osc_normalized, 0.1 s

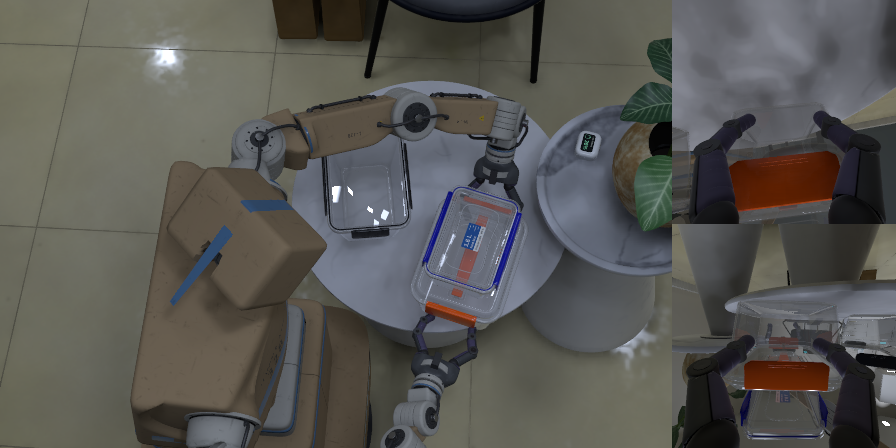R 428 110 59, 25 91 -34, -96 27 0, 69, tips 0 -43 146, 0 43 147. L 498 358 41, -8 -57 -82, 96 -25 8, 68, tips 0 43 146, 0 -42 147. Camera 368 -532 1945, -9 41 -91, 99 8 -6

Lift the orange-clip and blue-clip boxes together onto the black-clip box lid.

[-0.005, 0.015, -0.017, 0.001, -0.006, 0.000, -0.09, 0.000, 0.000, 0.000, 0.000, 0.000, 0.000, -0.015, -0.004, -0.001, 0.000, 0.000, 0.000, -0.09, 0.000, 0.000, 0.000, 0.000, 0.000, 0.000]
